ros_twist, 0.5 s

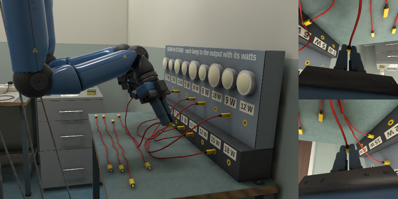R 457 -209 133, 32 -50 -81, 84 54 0, 11. L 448 208 135, 32 49 -81, -84 54 0, 11. Base. Camera 186 -963 361, 27 94 -20, 96 -27 3

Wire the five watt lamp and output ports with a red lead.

right_twist: {linear: {x: 0.034, y: 0.201, z: 0.062}, angular: {x: 0.01, y: 0.00, z: 0.69}}
right_gripper: {position: 0.000}
left_twist: {linear: {x: 0.025, y: 0.025, z: 0.027}, angular: {x: 0.00, y: -0.01, z: -0.62}}
left_gripper: {position: 0.000}
cmd_vel: {linear: {x: 0.000, y: 0.000}, angular: {z: 0.000}}
